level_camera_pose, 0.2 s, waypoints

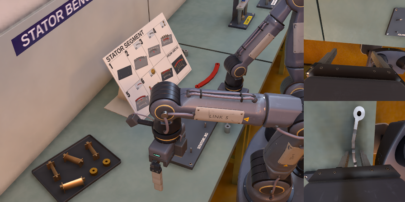R 254 1025 1148, 0 100 0, 88 0 -47, 34. L -3 752 639, 0 100 0, 45 0 89, 110. Base. Camera 1039, -4 64 77, 100 6 0
R564756537500600500588500453034 L499688410500600500545500589110 B500500500

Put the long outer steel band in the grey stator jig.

R564756537500600500588500453000
